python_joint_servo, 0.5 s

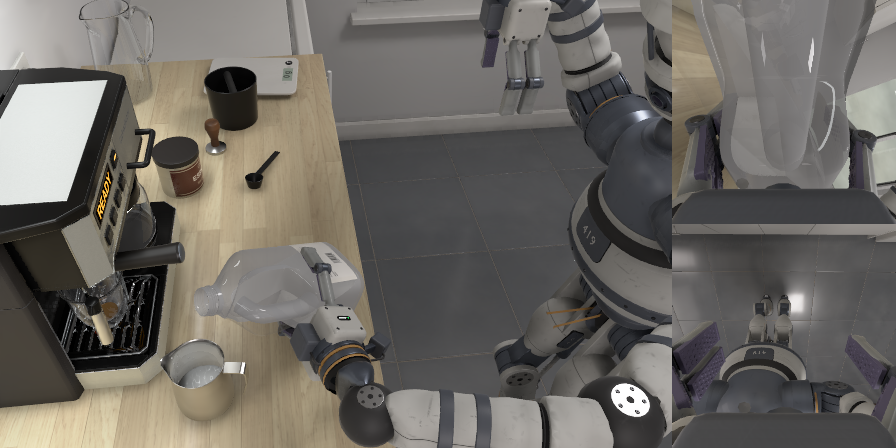R joints 162 19 75 79 -33 -109 62, 271 -78 1199, 0 0 -100, 0 -100 0, 120. L joints 97 37 90 52 -7 -59 -24, 590 118 1026, 29 -95 -12, -39 -23 89, 84. Torso joints 437. Camera 594 629 1648, -8 -70 -70, -99 11 0
right.servo_j([2.830, 0.334, 1.315, 1.386, -0.569, -1.897, 1.087])
right.gripper.move(0.120)
left.servo_j([1.694, 0.654, 1.572, 0.902, -0.127, -1.025, -0.425])
left.gripper.move(0.084)
torso.move(0.437)

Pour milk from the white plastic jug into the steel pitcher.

right.servo_j([2.829, 0.335, 1.314, 1.388, -0.569, -1.896, 1.087])
left.servo_j([1.694, 0.655, 1.571, 0.904, -0.126, -1.025, -0.423])
left.gripper.move(0.078)
